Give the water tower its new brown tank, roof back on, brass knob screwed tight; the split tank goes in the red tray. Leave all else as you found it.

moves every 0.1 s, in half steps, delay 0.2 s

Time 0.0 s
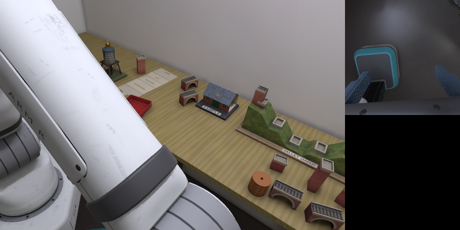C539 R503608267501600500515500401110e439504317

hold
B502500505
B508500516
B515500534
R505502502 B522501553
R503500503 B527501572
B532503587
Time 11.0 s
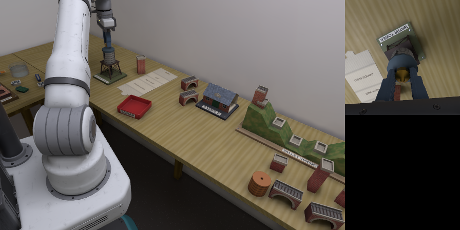C539 R428622519500600500440500580023e436539429

R500496500500408500500
R500496500500436500500
R500496500500470500500
hold
hold
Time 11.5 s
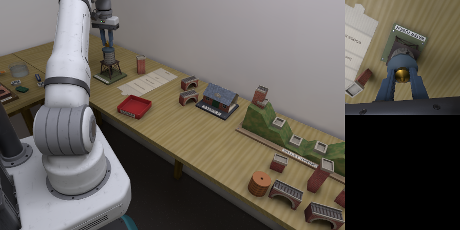C539 R428622519500600499401500516023e436540429

R500496500500500502510
R500496500500500502509
hold
R500498500500500500500
R500502500500508500500
R498502500500546500500
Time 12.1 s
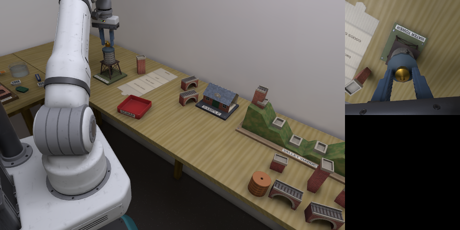C539 R428621519499600499401499512032e437540429

R500500498500586498500
R500500498500608498500
R500500500500612500500
R500500500500614500500
R500500500500614498500
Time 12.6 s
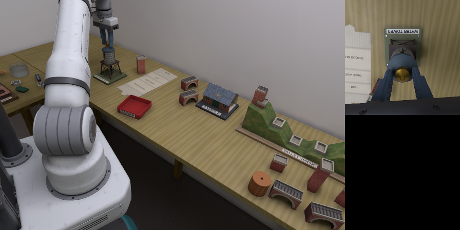C539 R428621519500600500421500561032e436539429

R500500500500612498500
R500500500500612500500
R500500500500614500500
R500500500500614500500
R500500500500612498500
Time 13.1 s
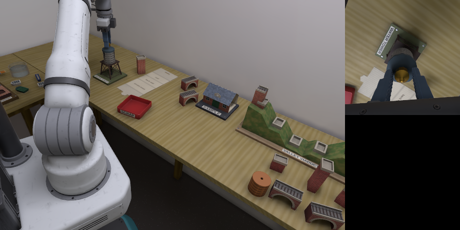C539 R428621519499600501513500599032e436539429

R500500498500612498500
R500500498500614500500
R500500500500614500500
R500500500500614500500
R500500500500612500500
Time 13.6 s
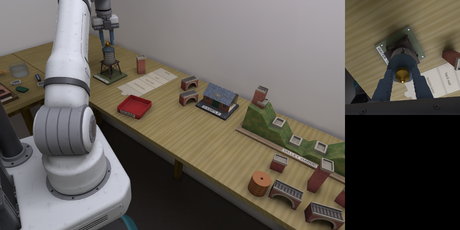C539 R428621519500600501592500538032e436539429

R500500500500612498500
R500500500500614498500
R500500500500614500500
R500500498500612500500
R500500498500612500500
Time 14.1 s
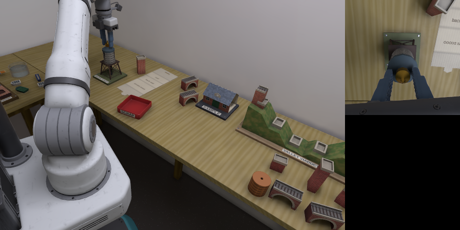C539 R428621519501600500585499448032e436540429

R500500500500614498500
R500500500500614498500
R500500500502612500500
R500500500502612500500
R500498500500614500500
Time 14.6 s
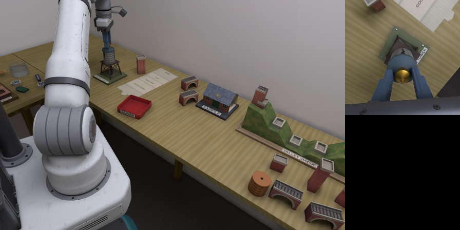C539 R428622519501600499487499401032e436540430

R500500500500614498500
R500500500500606498500
R498500500500566500500
R500500500500524500500
hold
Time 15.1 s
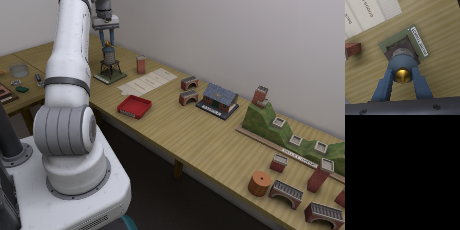C539 R428622519500600499409500459032e436540429

R500498500500500500468
hold
R500500500
hold
hold
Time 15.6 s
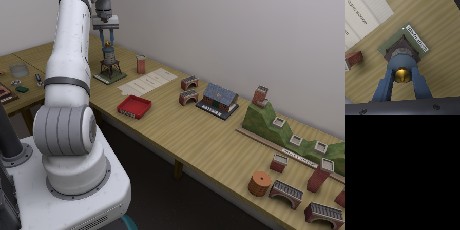C539 R428622519500600499405500470030e436540429

hold
R500500500500492500500
R500500500500454500500
R500500500500412500500
R500500500500392502500
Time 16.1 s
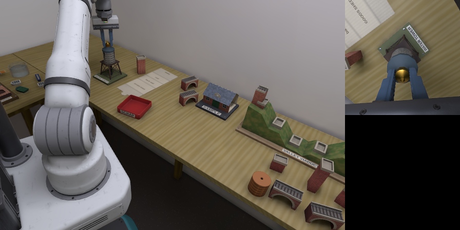C539 R428622519500600499407500464023e436540430

R500500500500388502500
R500500500500386502500
R500500500500386502500
R502500500498388502500
R502500500498388500500
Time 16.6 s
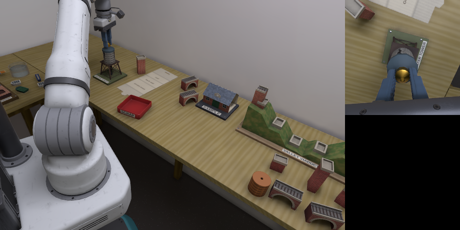C539 R428622519501600500470500405023e436540429

R502500500498386500500
R502500502498386500500
R502498502498386500500
R500498502498388500500
R500498502500388500500
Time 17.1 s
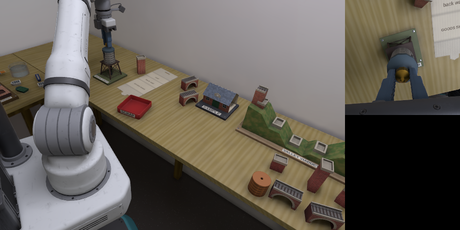C539 R428622519501600500567500426023e436539429

R500498502500386500500
R500498502500386502500
R500498502500388502500
R500498502500388502500
R500498502500386502500
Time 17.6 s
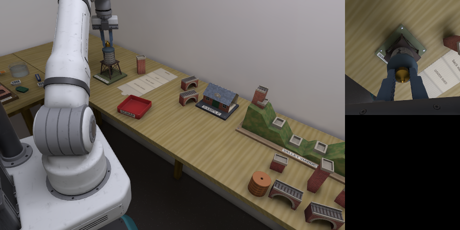C539 R428622519500600501595499531023e436539429

R498498502500386502500
R498498502500386502500
R498498502500386502500
R498498502498388502500
R498498502498388502500
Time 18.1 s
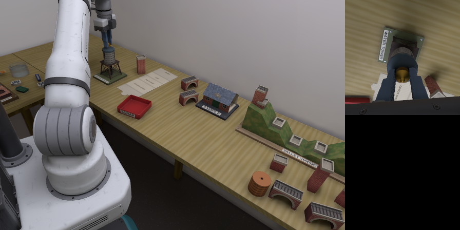C539 R428621519500600501531499595023e436539429

R498498500500386502500
R498498500500386502500
R498496500500388502500
R498496500500388502500
R498496500500394502500
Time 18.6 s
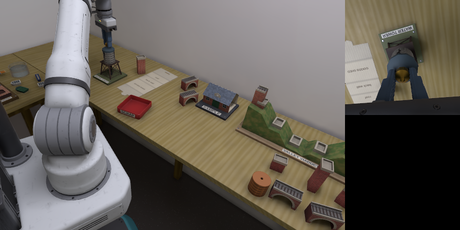C539 R428621519499600500426500567023e436539429

R498496500500432500500
hold
hold
hold
R500496500500500500510
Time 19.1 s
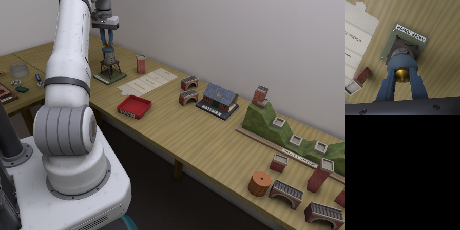C539 R428621519500600500401500512023e436540429

hold
hold
hold
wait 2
R500502498500526500500
R500500500500570500500
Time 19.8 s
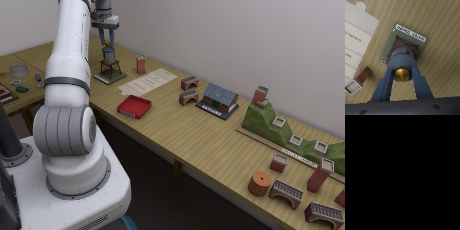C539 R428621519500600500401500512033e436539429

R500500500500600500500
R500500500500610500500
R500500500500612500500
R500500500500614498500
R500500500500614498500
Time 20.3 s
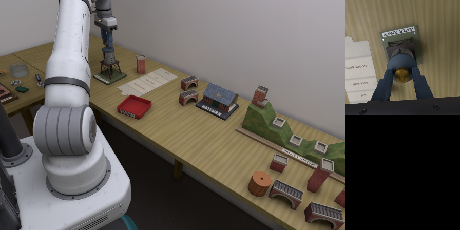C539 R428621519499600500435499576033e436539429

R500500500500614500500
R500500498500612500500
R500500498500612500500
R498500500500614498500
R500500500500614498500
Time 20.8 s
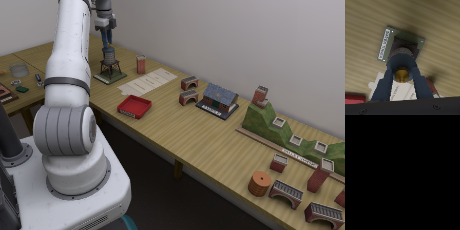C539 R428621519499600501533500594033e437539429

R500500500500612500500
R500498500500612500500
R500498500500614500500
R500500500500614500500
R502500500500614500500
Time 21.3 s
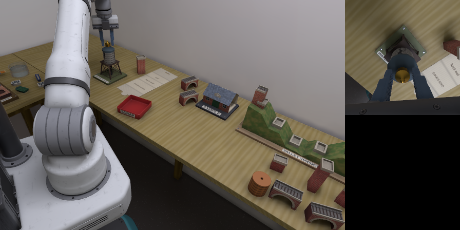C539 R428621519500600501596500529033e436539429

R502500500500612498500
R500500500500612498500
R498500498500614500500
R500500498500614500500
R500500500500612500500
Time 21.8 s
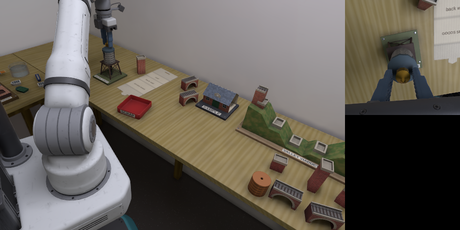C539 R428621519501600500565499424033e436539429

R500500500500612498500
R500500500500614498500
R500500500502614500500
R500500500502612500500
R500498500500612500500
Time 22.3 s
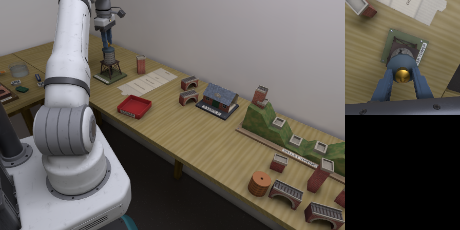C539 R428621519501600499467499406033e436540429

R498500500500614500500
R500500500500588498500
R500498500500544498500
hold
hold
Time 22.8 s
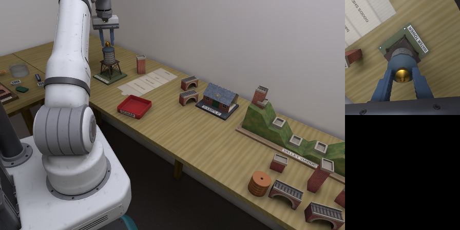C539 R428621519500600499405500468033e436540429

R500500500500498500468
hold
hold
hold
hold
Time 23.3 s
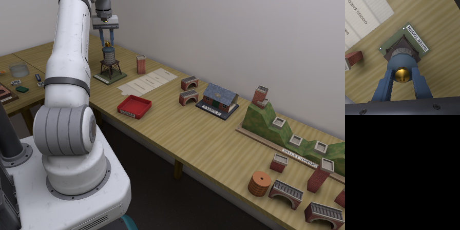C539 R428621519500600499405500469026e436540429

hold
R500500498500476502500
R500500498500432502500
R500500498500400502500
R500500498498388502500
